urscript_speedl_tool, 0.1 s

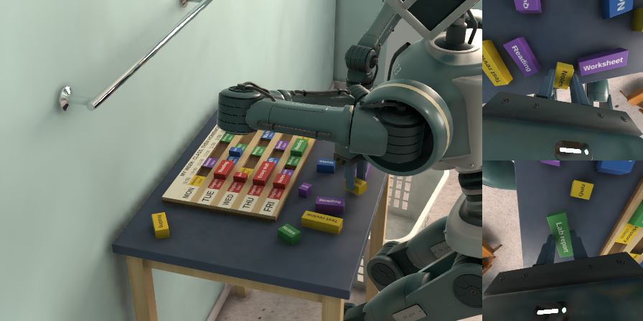R 270 936 1639, 1 100 -1, -100 0 -9, 29. L 236 937 1414, 1 100 0, 72 -1 70, 29. Base. Camera 983, -2 52 85, 100 3 0

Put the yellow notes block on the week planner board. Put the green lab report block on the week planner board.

speedl(in_tool([-0.016, 0.069, -0.073, -0.01, 0.00, 0.13]), a=5) # right
rq_move(216) # right
speedl(in_tool([0.080, -0.041, -0.073, 0.03, -0.01, -0.65]), a=5) # left
rq_move(216) # left
set_base([0.000, 0.000, 0.00])
